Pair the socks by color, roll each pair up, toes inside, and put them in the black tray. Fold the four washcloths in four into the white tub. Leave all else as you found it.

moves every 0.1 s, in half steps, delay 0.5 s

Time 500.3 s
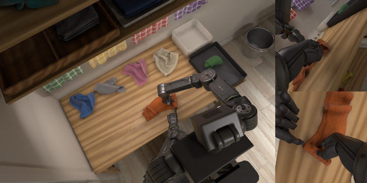C568 R528862375576565505435576496003t513533604i518549605m504548605r489544603l476545592e575777375 L529864348499593537503537407000t528435579i525408602m505466554r492468549l481468546e495812247

hold
hold
R496500498
R490500497e482494498
R484502496e474492495
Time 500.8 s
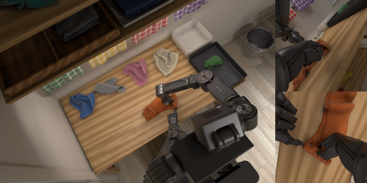C568 R528863375578562505438578496003t513533604i518549605m504548605r489544603l476545592e570777374 L530864348499593537503537407000t528435579i525408602m505466554r492468549l481468546e495812247

R484500498500500502500e478492497
R490498499500500514500t501508497i500495498m500498499r500501500l500502500e511492509
R496496500498500530500t500501500i500499500m500501500r500505500l500505500e545490524
R502496498499500542500t499496501i500502501m500502501r501507499l500505500
R504496499498500546500t499495501m500503501l500506500
R502496498497500540500t500495500i500502500m500502500r500503500
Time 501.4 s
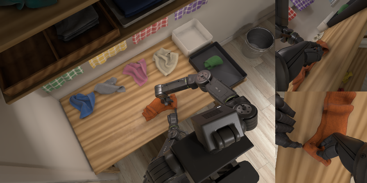C568 R527863375578562505438578496003t513533604i518549605m504548605r489544603l476545592e568776373 L530864348499593537503537407000t528435579i525408602m505466554r492468549l481468546e495812247

R500496498498500532500i500501500
R498498498499500528500t500499500
R498498498499502526500t500499500i500502500m500502500r500502500l501502500
R498498498499502528500t500499500
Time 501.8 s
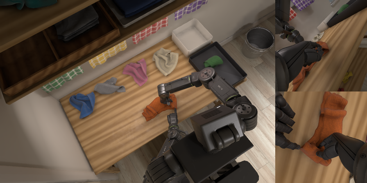C568 R525863375566575505425566495007t513530604i518550606m504550605r490549602l476550592e574775377 L530864348499593537503537407000t528435579i525408602m505466554r492468549l481468546e495812247

R498498498498500532500t500498500i500502500m500502500r500503500l500503500
R496498498498500532500t500497500i500502500m500502500r500503500l500503500
R496498500499500528500i500502500m500502500
R494500497499500524500t500497500i500503500m500504500r500503500l500503500
